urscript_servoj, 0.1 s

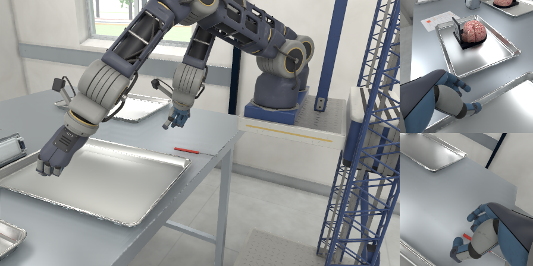R joints -51 62 32 79 121 -78 20, 490 342 81, 40 23 -88, 9 -97 -22, 25, tips 14 13 91, 13 66 92, 5 36 62, -8 34 56. L joints 54 60 -25 72 69 37 -4, 542 737 124, 58 -27 -77, 5 -93 37, 16, tips 13 -19 105, 13 -60 105, 5 -37 62, -9 -34 56. Torso joints 671. Camera 38 1111 436, 37 -84 -38, -91 -42 4
servoj([-0.8957, 1.0856, 0.5654, 1.3871, 2.1142, -1.3527, 0.3533]) # right
rq_move(175) # right
set_thumb([0.014, 0.013, 0.091]) # right
set_index([0.013, 0.066, 0.092]) # right
set_middle([0.005, 0.036, 0.062]) # right
set_ring([-0.008, 0.034, 0.056]) # right
servoj([0.9395, 1.0472, -0.4446, 1.2529, 1.2062, 0.6392, -0.0627]) # left
rq_move(203) # left
set_thumb([0.013, -0.019, 0.105]) # left
set_index([0.013, -0.060, 0.105]) # left
set_middle([0.005, -0.037, 0.062]) # left
set_ring([-0.009, -0.034, 0.056]) # left
set_torso([0.671])

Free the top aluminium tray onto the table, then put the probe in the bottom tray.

servoj([-0.9248, 1.1284, 0.6053, 1.4001, 2.1477, -1.4627, 0.3406]) # right
rq_move(203) # right
set_thumb([0.014, 0.018, 0.090]) # right
set_index([0.013, 0.061, 0.092]) # right
servoj([0.9391, 1.0467, -0.4452, 1.2528, 1.2057, 0.6395, -0.0619]) # left
rq_move(202) # left
set_index([0.013, -0.059, 0.105]) # left
set_ring([-0.009, -0.033, 0.056]) # left
